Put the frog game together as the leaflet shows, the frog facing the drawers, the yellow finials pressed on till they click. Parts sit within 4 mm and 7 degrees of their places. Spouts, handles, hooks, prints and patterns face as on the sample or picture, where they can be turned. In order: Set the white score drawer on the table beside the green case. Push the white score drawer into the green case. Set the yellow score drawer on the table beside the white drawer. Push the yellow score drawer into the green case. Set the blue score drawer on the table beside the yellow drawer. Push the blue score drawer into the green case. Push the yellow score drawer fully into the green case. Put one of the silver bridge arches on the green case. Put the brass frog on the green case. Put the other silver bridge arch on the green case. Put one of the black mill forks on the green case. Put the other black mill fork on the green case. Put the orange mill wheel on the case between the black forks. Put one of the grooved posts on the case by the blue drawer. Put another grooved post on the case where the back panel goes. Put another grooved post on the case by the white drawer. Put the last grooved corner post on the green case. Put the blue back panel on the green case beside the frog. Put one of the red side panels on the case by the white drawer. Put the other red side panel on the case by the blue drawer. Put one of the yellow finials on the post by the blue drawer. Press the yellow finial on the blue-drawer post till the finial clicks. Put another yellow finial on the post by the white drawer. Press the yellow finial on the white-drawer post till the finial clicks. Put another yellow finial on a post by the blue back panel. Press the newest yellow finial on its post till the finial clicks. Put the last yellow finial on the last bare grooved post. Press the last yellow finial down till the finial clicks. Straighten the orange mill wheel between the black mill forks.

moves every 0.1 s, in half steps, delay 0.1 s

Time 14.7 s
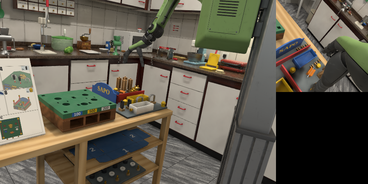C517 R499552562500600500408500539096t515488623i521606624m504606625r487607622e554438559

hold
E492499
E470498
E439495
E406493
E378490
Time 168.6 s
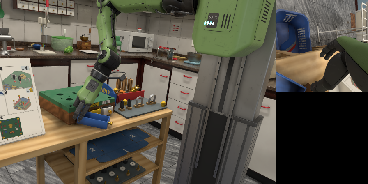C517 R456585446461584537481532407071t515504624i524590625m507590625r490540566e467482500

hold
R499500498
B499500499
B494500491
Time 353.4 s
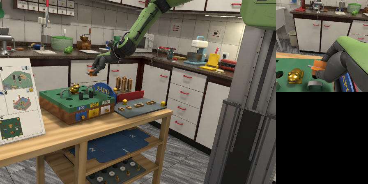C517 R450562517453586480445489583003t516534624i516558625m506545562r489543555e526468533

B470498557
B475499548
B481499537
R500500500 B488499524
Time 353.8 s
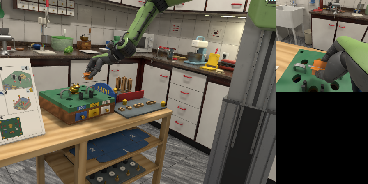C517 R449562498457586472432489572003t516534624i516558625m506545562r489543555e521468526

R500500500 B495499511
R498500501
R498500501
hold
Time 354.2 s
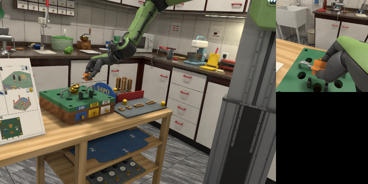C517 R449562496458586471430489571003t516534624i516558625m506545562r489543555e520468524

hold
hold
hold
hold
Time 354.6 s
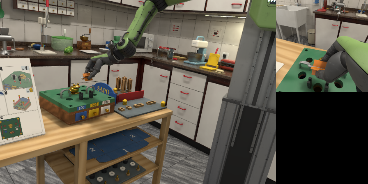C517 R449562495458586471430489570003t516534624i516558625m506545562r489543555e519468524

hold
hold
R499510498494498496500 B500500500
R497520499487494493500
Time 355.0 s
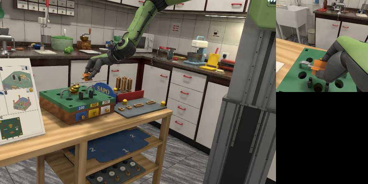C517 R449563495458586470430490570003t516534624i516558625m506545562r489543555e519468524

R496524502490496494500
R497524499494498496500
R499522498
R499518498
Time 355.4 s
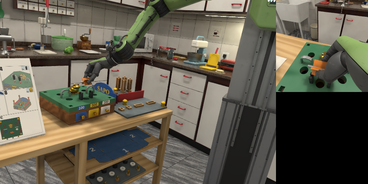C517 R449568495463585464428498569003t516534624i516558625m506545562r489543555e523474526

R501510497
hold
R500500500
hold
hold
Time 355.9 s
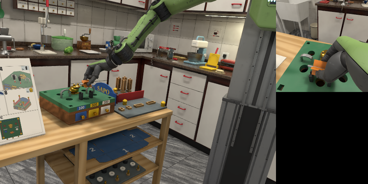C517 R448570494463585464428498569003t516534624i516558625m506545562r489543555e526478526

R502510499e500508500
R502526499e500524500
R500536500e500536500
R500536500e498534501
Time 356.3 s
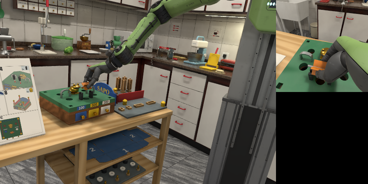C517 R449574494463585464428498569003t516534624i516558625m506545562r489543555e526481526

R500526500e500526500
hold
hold
hold
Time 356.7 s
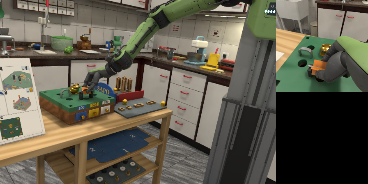C517 R448578494463585464428498569003t516534624i516558625m506545562r489543555e526487526

hold
hold
R500504500499498498500
R501506502
R501506502
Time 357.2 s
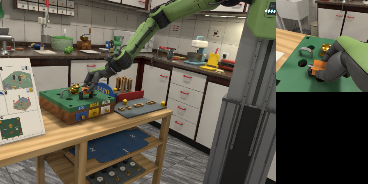C517 R448579494463585463427498569003t516534624i516558625m506545562r489543555e526487526

R500504500
R500506500
R500506500
hold
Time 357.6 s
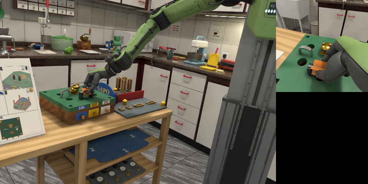C517 R448580495464586463427498568003t516534624i516558625m506545562r489543555e527489526

hold
hold
R502506499497500499500
R502512499
R502510499
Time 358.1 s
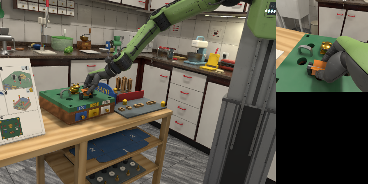C517 R449581495464585463427499568002t516534624i516558625m506545562r489543555e527490526

hold
hold
Rt500505499i500495499
Rt500499500i500499500
R500500500t500498500i500501500
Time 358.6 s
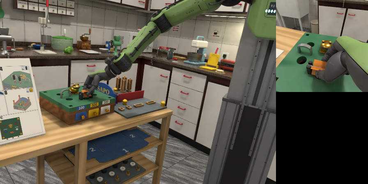C517 R449582495464585462427500569003t516534624i516558625m506545562r489543555e528492526

Rt500497500i500502500
R501500497
hold
Rt500501500
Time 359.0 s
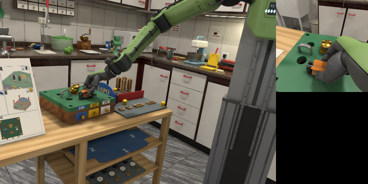C517 R449582495464585462427500568007t516531624i516561625m506545562r489543555e528491526

hold
Rt500498500i500504500m500500501r500500501
Rt500488501i500513500m500500502r500498505
Rt499487501i499514500m500499507r501497506
